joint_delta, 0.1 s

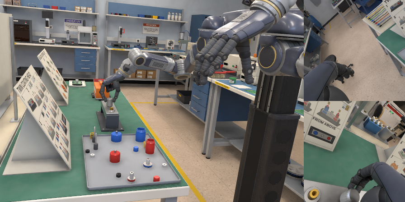R joints 83 60 -86 105 38 -72 42, 478 -389 970, 0 1 -100, 93 -38 0, 22, tips 13 28 124, 24 64 125, 6 65 125, -10 43 56, -22 41 51. L joints 94 89 -45 112 94 -97 18, 361 380 1226, 0 0 -100, -100 0 0, 96, tips 15 12 123, 21 -106 124, 4 -106 125, -13 -107 122, -28 -104 102. Torso joints 641. Base. Camera 664 867 1314, -29 -92 -26, -96 28 8

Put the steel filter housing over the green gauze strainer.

R394474527489358309780485t503513496i498495499m500494498r500500500l500500500 L500500499500499500500500 B500500500
